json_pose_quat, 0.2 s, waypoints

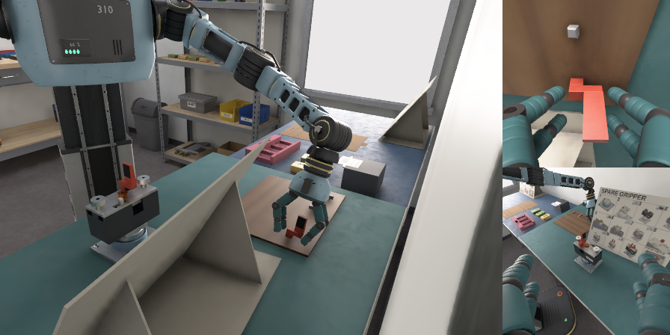R 325 -301 352, 30 83 -48, 93 -37 -6, 112, tips 19 -66 131, 19 66 131, -19 66 131, -19 -66 131. L 603 262 36, 6 -39 -92, 89 45 -13, 46, tips 18 31 131, 19 -31 131, -19 -31 131, -19 31 131. Base. Camera 1032 -160 460, -74 52 -42, 56 83 4
{"right": {"position": [0.325, -0.301, 0.352], "rotation": [0.308, -0.720, -0.470, -0.408], "gripper": 0.112, "thumb": [0.019, -0.066, 0.131], "index": [0.019, 0.066, 0.131], "middle": [-0.019, 0.066, 0.131], "ring": [-0.019, -0.066, 0.131]}, "left": {"position": [0.603, 0.262, 0.036], "rotation": [0.129, 0.503, 0.841, -0.153], "gripper": 0.046, "thumb": [0.018, 0.031, 0.131], "index": [0.019, -0.031, 0.131], "middle": [-0.019, -0.031, 0.131], "ring": [-0.019, 0.031, 0.131]}, "base": [0.000, 0.000, 0.000]}

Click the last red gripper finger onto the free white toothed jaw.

{"right": {"rotation": [0.308, -0.720, -0.469, -0.408]}, "left": {"rotation": [0.129, 0.503, 0.841, -0.152], "gripper": 0.033, "thumb": [0.018, 0.020, 0.131], "index": [0.019, -0.019, 0.131], "middle": [-0.019, -0.019, 0.131], "ring": [-0.019, 0.019, 0.131]}}
